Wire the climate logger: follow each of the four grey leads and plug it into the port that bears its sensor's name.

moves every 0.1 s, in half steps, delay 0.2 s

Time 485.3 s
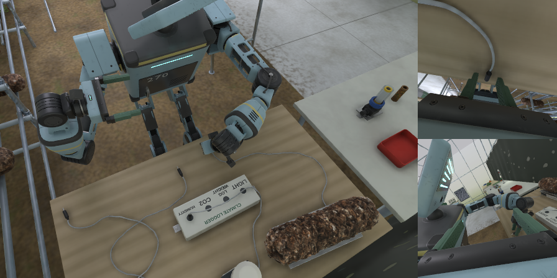C557 R450638376591509539536525410110e386707370 L507724389478584550409500459040e560673427

hold
L500500500500500500460
hold
hold
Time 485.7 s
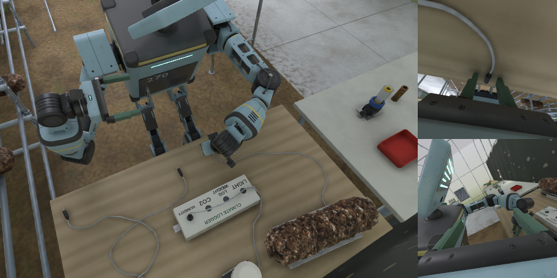C557 R450638376591509539536525410110e386707370 L507725389478584550409501458040e560673427

hold
hold
hold
hold
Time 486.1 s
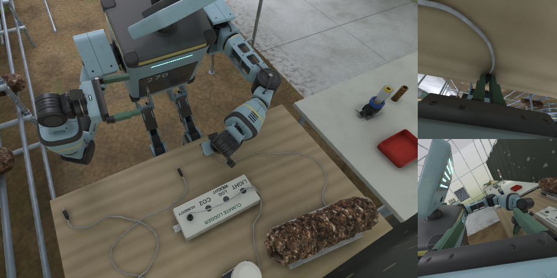C557 R450638376591509539536525410110e386707370 L507725389478584550409501458010e560673427

hold
L501488498496500500500
L500476496492502499500
L502468490483502493500
L505464485474502489500
L505460478468502488500
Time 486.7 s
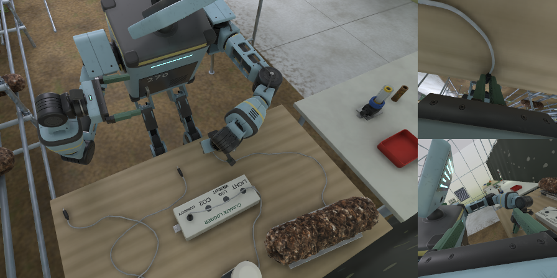C557 R450638376591509539536525410110e386707370 L507721389479586546409500459010e561671427

L506462472466502488500
L508464466464502487500e514458508
L508468462464502487500e510460507
L507470457466502488500e505466504
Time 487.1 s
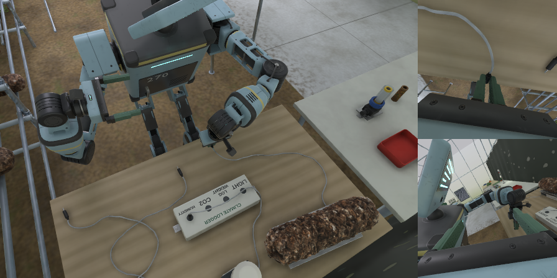C557 R450638376591509539536525410110e386707370 L509712382490597520408499461010e565661429

L509472454466502488500
L510476452466502488500
L511478450466502488500
L510480446464502487500
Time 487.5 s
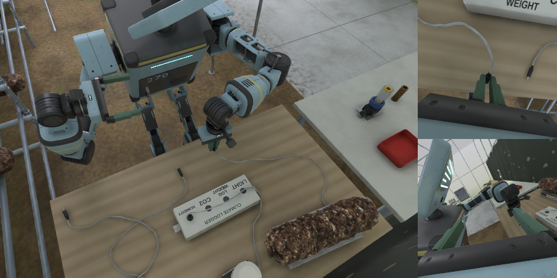C557 R450638376591509539536525410110e386707370 L511706372500600495407498463010e565655430

L510482446464502487500
L511486444466502488500
L511490444466502488500
L512492442464502487500
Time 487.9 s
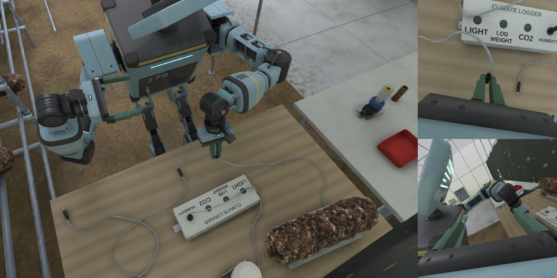C557 R450638376591509539536525410110e386707370 L513702360510594469406498465010e565652430

L512494442464502487500e498496499
L513498445466502488500
L513500445466502488500
L512506446464502487500
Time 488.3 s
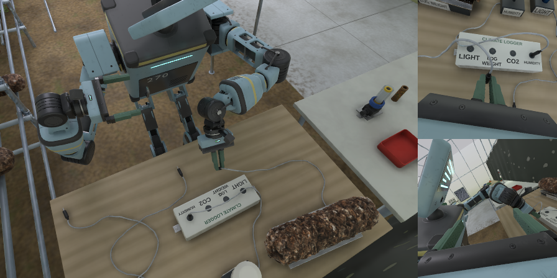C557 R450638376591509539536525410110e386707370 L516701347518582445406498467010e564652429

L513508449464502487500
L513510455468502488500
L510508461474502491500
L507508475481502494500
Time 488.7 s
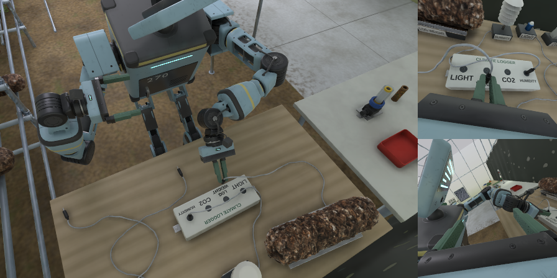C557 R450638376591509539536525410110e386707370 L519702336524563426405499469010e563657428

L504506486488500497500
L502502494494500498500
hold
hold
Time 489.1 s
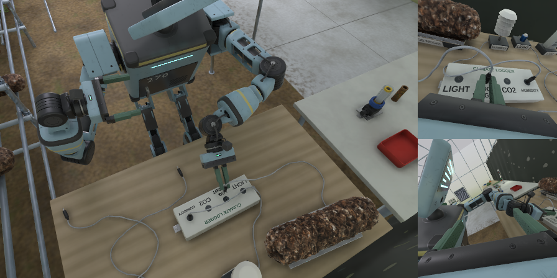C557 R450638376591509539536525410110e386707370 L520704332525554420405499470010e562660427

L502500494
L506502487
L507508479
L507514479
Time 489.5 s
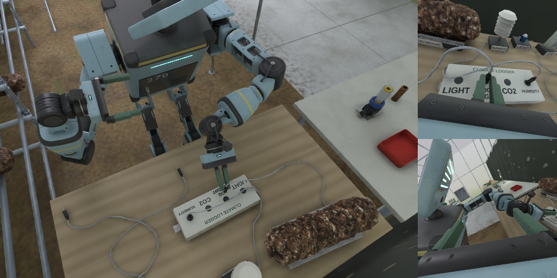C557 R450638376591509539536525410110e386707370 L520704331525554420405500470010e562660427

L506516487
L502516494498500499500
L501516498
L500516500
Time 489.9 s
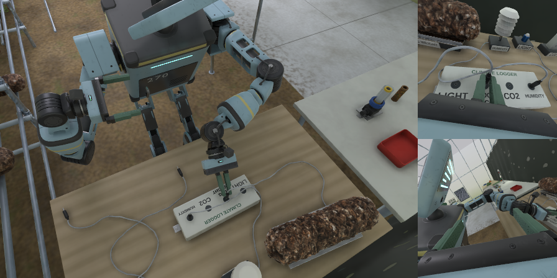C557 R450638376591509539536525410110e386707370 L522706328525554420405500470010e561661426

L499518502
L499522502
L500528500504500502500
L500530500506500501500
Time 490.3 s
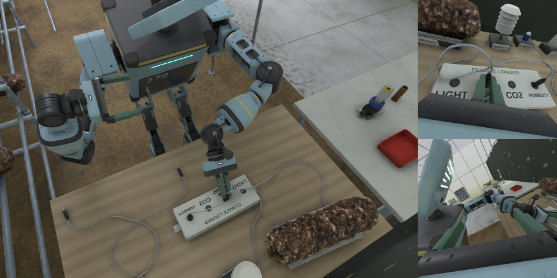C557 R450638377591509539536525410110e386707370 L522710328526553419405500470010e560664426

L500534500508500501500
L500534500
L499530502
hold
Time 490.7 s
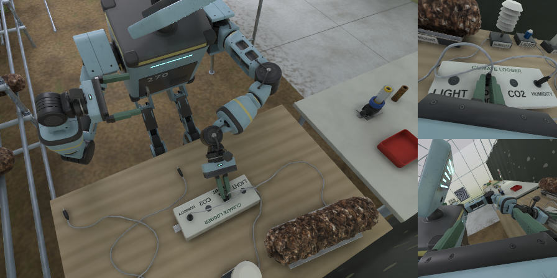C557 R450638377591509539536525410110e386707370 L522712328526553419405500470010e560666426

hold
L500518500
L500508500506500502500
L500500500502500501500
L500496500
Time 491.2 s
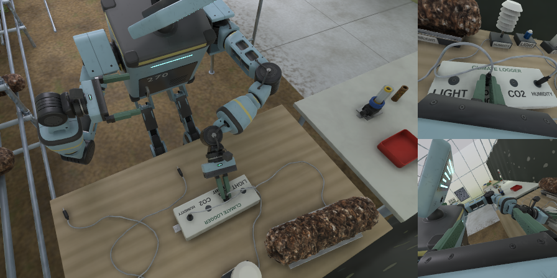C557 R450638377591509539536525410110e386707370 L522712328526554420405500470010e560665426

hold
hold
L500496500498500499520
hold
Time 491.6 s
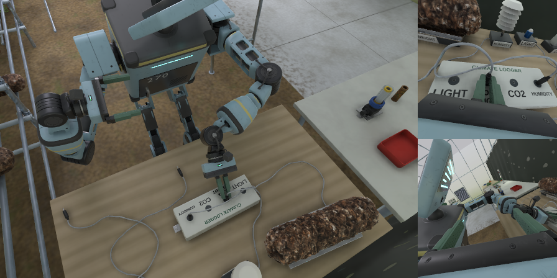C557 R450638376591509539536525410110e386707369 L522712328526554420405500470010e560665426

hold
hold
hold
hold
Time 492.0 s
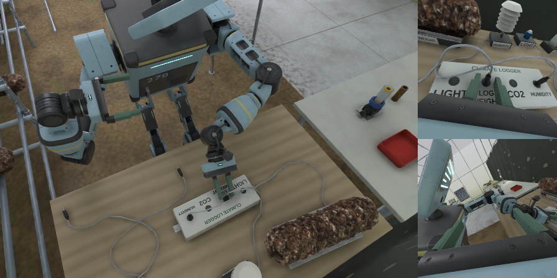C557 R450638377591509539536525410110e386707370 L522711328526554420405500470030e560665426

hold
R492508492500502504495 L496492514
R484520482502504512491 L496482529502500501500e514480508
R469534465504506521500 L502472555513500506500
R458548451507508529495 L510468578523500508500
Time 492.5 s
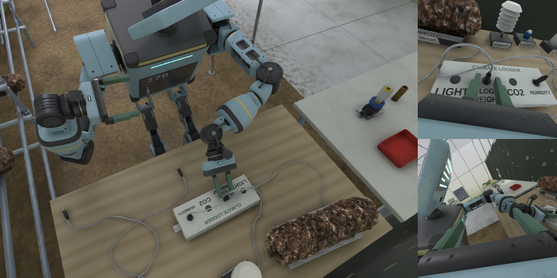C557 R448640375592512538534527410101e383707370 L521710331526554420405500470030e562663427

R451554446507508534500 L522466590527500507500
R449556445507508534495e433474515 L533468595527500507500
R448558445506510535500e412460521 L542470594526500509500
R447556447506510535496e406446525 L547474592525500508500
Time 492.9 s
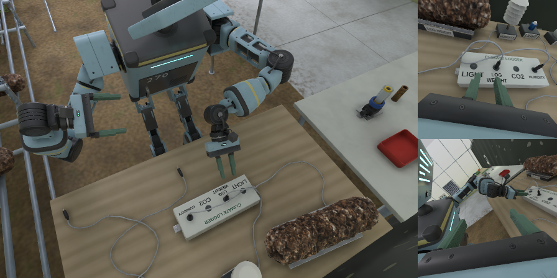C557 R438651363588532534521538410091e370702372 L525702350522569431405500470030e573654436

R449554447506510535500e410436527 L552476592522500505500
R449554447506510535495e425430522 L557476590520500504500
R449554447506508535500e437428521 L560478589519500506500
R448552449506510535495e452430514 L560478587519500506500
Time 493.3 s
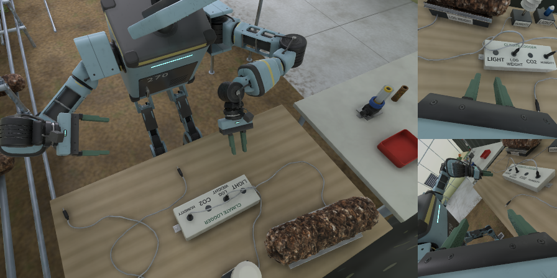C557 R426663351579553530503546411082e351689378 L536696370518580443405500470030e584648452

R450550450506510535500e474444504 L563480586519500506500
R451550453505510535496e488454497 L564482584517500505500
R453550453505510535500e493460495 L559484576514500504500
R452548455506510535495e503466488 L548486564512500503500
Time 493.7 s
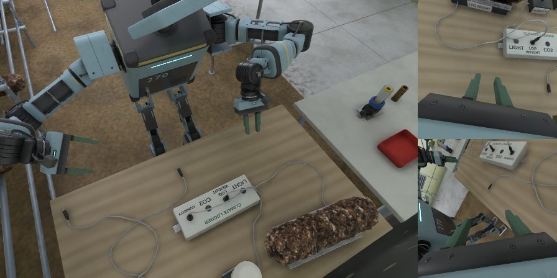C557 R415674340565571528485549414073e344677379 L550692389514588454405500470030e593646472

R453546458506510535500e509472484 L536490544510500502500
R455546459506510535495e514480482 L522494525
R457548459506508537500e516484483 L510500511
R459546463504508537496e520486478 L503500503502500501500
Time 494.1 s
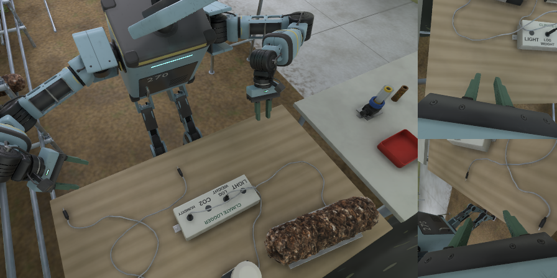C557 R405685331546584529466546418063e346671376 L558689399513591459405500470030e596647484

R460544465505510535500e519488480
R461542468506510535495e522486479
R464540472506508535500e521480481
R468540473506508535495e524476480
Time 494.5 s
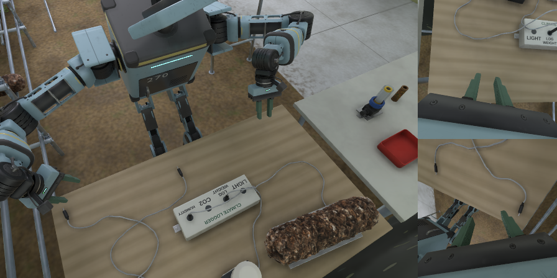C557 R396695323523592530448538423054e350667372 L558689400512591460405500470030e596647485

R469540476505510535500e525478478
R470540478505510535496e523480482
R473538482506508535500e528480481
R476534485506508535495e534486478
